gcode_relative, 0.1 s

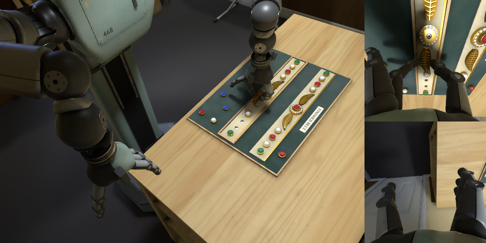R 511 -328 263, 0 0 -100, 0 100 0, 126, tips 0 -75 145, 23 74 147, 0 74 147, -23 74 147. L 486 228 62, 0 1 -100, 100 -3 0, 17, tips 0 19 145, 23 -95 135, 0 -16 147, -23 -97 133. Base. Camera 849 -377 822, -51 36 -78, 71 69 -15

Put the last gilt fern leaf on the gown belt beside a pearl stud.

T2 G91 G1 X1.2 Y-3.7 Z-0.9 A-0.1 B-0.3 C0.9 S2.6
